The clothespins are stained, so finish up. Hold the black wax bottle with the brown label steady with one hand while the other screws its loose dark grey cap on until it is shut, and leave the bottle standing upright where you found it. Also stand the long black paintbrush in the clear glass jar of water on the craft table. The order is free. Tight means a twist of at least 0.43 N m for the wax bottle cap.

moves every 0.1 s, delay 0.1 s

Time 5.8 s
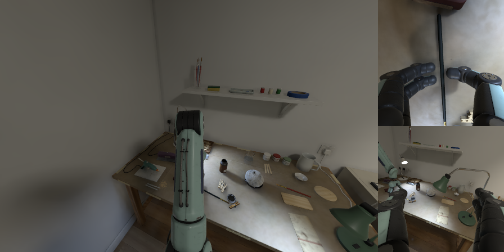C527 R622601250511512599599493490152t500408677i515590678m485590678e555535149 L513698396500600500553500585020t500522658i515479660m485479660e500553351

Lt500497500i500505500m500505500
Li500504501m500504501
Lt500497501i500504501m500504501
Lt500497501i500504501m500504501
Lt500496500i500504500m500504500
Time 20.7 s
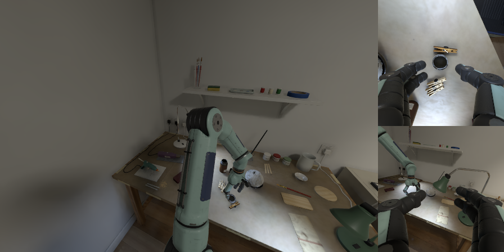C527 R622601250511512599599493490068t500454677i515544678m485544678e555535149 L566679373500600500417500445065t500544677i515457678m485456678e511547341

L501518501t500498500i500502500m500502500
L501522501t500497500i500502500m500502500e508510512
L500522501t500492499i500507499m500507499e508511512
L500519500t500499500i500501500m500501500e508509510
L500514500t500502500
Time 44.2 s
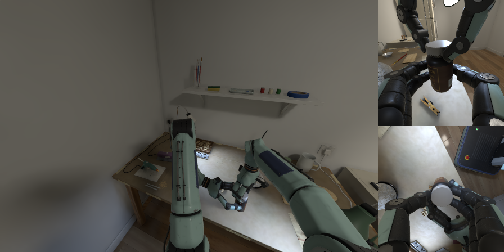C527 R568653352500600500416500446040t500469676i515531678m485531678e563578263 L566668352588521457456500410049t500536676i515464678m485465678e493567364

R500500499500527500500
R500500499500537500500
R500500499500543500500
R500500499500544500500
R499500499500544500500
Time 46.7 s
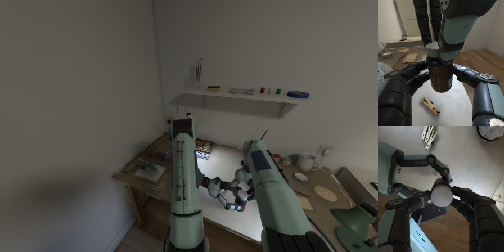C527 R567653351500600500598500481039t500469676i515531678m485530678e542577266 L566668352588521457456500410049t500535676i515464678m485465678e493567364

R500500501500548500500
R501500501501548500500 L500500499500500500500
R501500500501545500500
R501500500500538500500
R501500500500526500500
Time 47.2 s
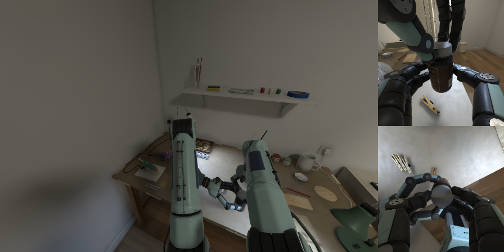C527 R567654352500600500548500412039t500469676i515531678m485530678e537580268 L566668352588521457456500410049t500535676i515464678m485464678e493567364

hold
R500499500
hold
hold
R500500500500506500500e496503500
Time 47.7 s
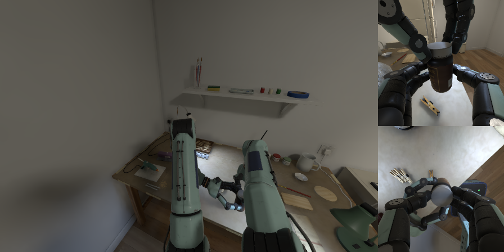C527 R567654352500600500527500404039t500469676i515531678m485531678e536581269 L566668352587521456455500411049t500535676i515464678m485464678e493567364

R500500499500511500500
R500499499501515500500
R500499500501518500500
R500499500500517500500
R500500500500514500500 Lt500477493i500522494
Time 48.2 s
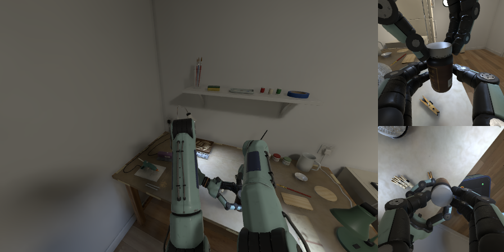C527 R568653352500600500508500400039t500469676i515531678m485531678e534582269 L566668352587521456455500411049t500535676i515464678m485464678e493567364

hold
R501499499500504500500
hold
hold
Rt500518495i500486496m500485496
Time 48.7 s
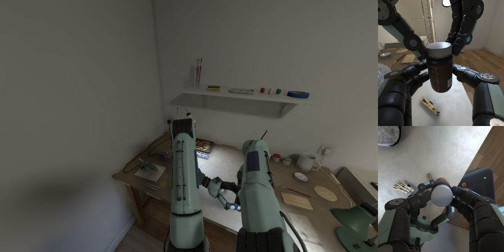C527 R568653352500600499497500400040t500469676i515531678m485531678e534583269 L566668352587521455454500411049t500535676i515464679m485464679e493567364

Rt500506499i500495499m500495499
Rt500499500i500501500m500501500
hold
Rt500500499i500501500
Ri500501500m500501500 L500499500500498500500
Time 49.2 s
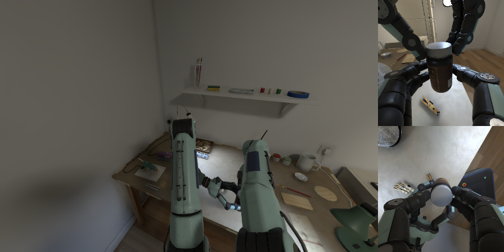C527 R568653352500600500496500400044t500466677i515532678m485533678e534583269 L566668352587521456455500411049t500535676i515464678m485464678e493567364

Rt500499500i500503500m500503500
Rt500495500i500506500m500506500
R500500500t500495500i500506500m500504500
Ri500503500
hold
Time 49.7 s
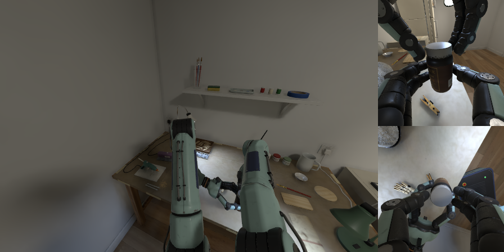C527 R568653352500600500496500400054t500461677i515538678m485537678e534583269 L566668352588521457456500410049t500535676i515464678m485464678e493567364

R500496500t500496500i500503500m500504500
R500491500t500493500i500506500m500508500
R500483499t500491500i500510500m500510500
R500476499t500491500i500510500m500510500 L500500502
R499469500 L500500509500496500500
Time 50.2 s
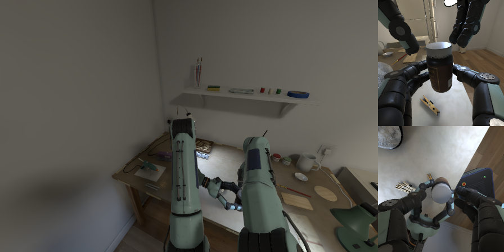C527 R568648351500600500495500400070t500453677i515546678m485545678e535582269 L566668352588521457456500410049t500535676i515464678m485464678e493567364

R500466500 L500500518500491500500
R500471500 L499499529500485500500
R500479499 L499499539500481500500
R500488500 L499500547500477500500
R500495500 L499500551500475500500
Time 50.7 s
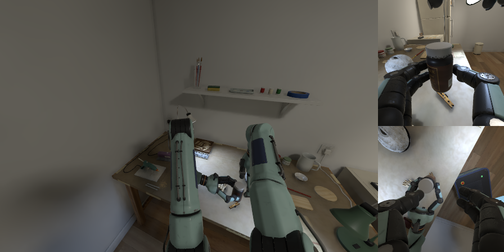C527 R567634352500600500496500400079t500449676i515550678m485550678e540581268 L566668367596521479479500402049t500535676i515464678m485464678e491567363

L500500552500474500500
R500500499 L500500552501473500500
L500500552501473500500
L501501552500473500500e505500501
L501503552500473501500
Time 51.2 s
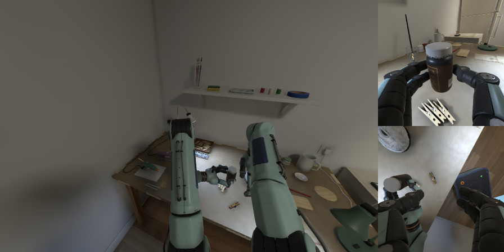C527 R568633351500600500496500400079t500449676i515550678m485550678e541581268 L566668397595520525526500403049t500535676i515464678m485464678e492567363

L501506550500473501500
L502512548500473500500
L503518545500474500500
L502523538500478501500
L502525529500483501500
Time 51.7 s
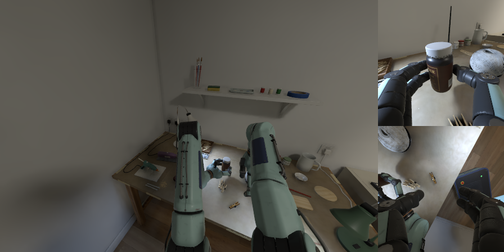C527 R568633351500600500496500400079t500449676i515550678m485550678e541581268 L566674423573521565566500425049t500535676i515464678m485464678e499572367

L502524518500488500500
L502521509500493500500
L501514503
L500508501
Le498504502
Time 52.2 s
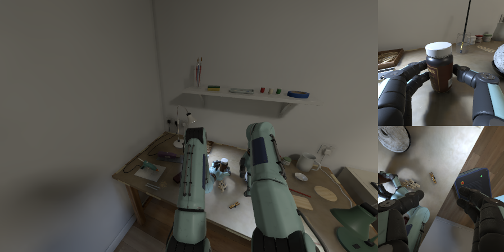C527 R568633351500600500496500400079t500449676i515550678m485550678e541581268 L567685431563521575577500436049t500535676i515464678m485464678e507583373

L500501499
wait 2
Lt500488497i500511497m500511497
Lt500501500i500501500m500501500
Li500499500m500499500
hold
L501501500t500500499i500499500m500499500
Lt500501500i500499500m500499500
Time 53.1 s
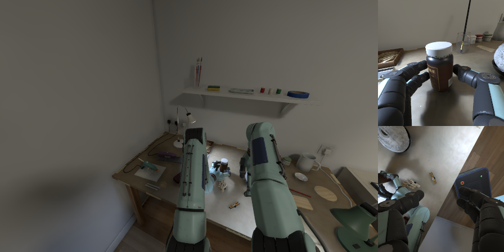C527 R568633352500600500496500400079t500449676i515550678m485550678e541581268 L567685431563521575577500436053t500538676i515462678m485462678e507584374

Lt500504500i500496500m500496500
Lt500505501i500496500m500496500
Li500498500m500497500
Lt500502500m500499500
L499499499t500503500i500498500m500498500
L499499498t500503500i500497500m500497500
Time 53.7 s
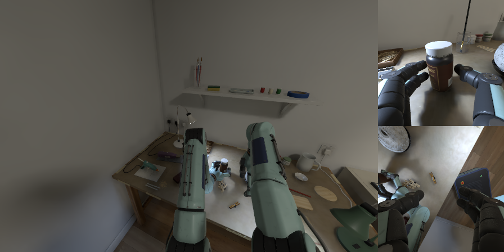C527 R568633351500600500496500400079t500449676i515550678m485550678e541581268 L567686431563521575577500436061t500543677i515459678m485459678e507584374

L496499495i500497500
L492497490
L486493485499500501500t500501500
L481488482498501502500
L478484483496503504500
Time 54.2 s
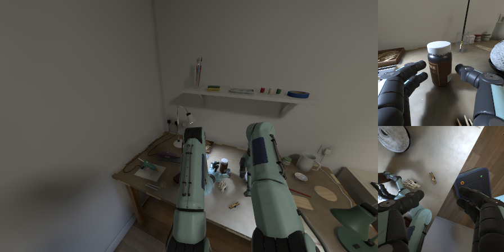C527 R568633351500600500496500400079t500449676i515550678m485550678e541581268 L563684427563522575577500436067t500545677i515456678m485456678e505581373

L477479488492504507500
L478475492490505510500
L480472495489506511500e486447454
L481473498488506511500e489453453
L482475500488505511500e488462457
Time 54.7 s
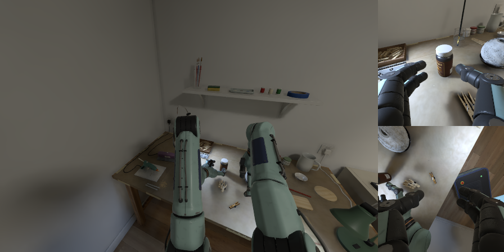C527 R568633351500600499496500400079t500449676i515550678m485550678e541581269 L552673421564540566571501430067t500546677i515456678m485456678e497559357

L483478500490505510500
L488484500493503507500
L493492500496502504500
L498497500498501502500
hold
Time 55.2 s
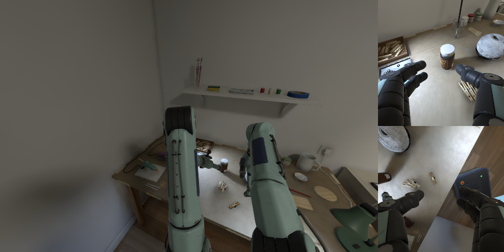C527 R568634351500600500496500400079t500449676i515550678m485550678e541581269 L544664420561558554566500425067t500546677i515456678m485456678e491546341

hold
hold
hold
hold
hold
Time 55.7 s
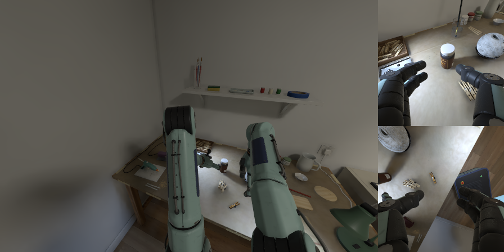C527 R568634351500600500496500400079t500449676i515550678m485550678e541581268 L544664420560559553566500425067t500546677i515456678m485456678e491546341

hold
hold
hold
hold
hold
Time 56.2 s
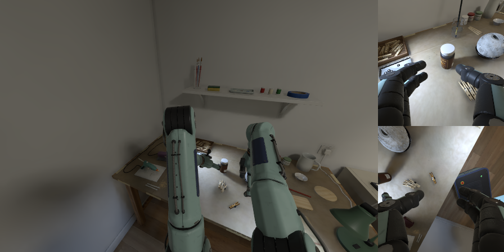C527 R568634351500600500496500400079t500449676i515550678m485550678e541581268 L544664420561559553566500425067t500546677i515456678m485456678e491546341

done
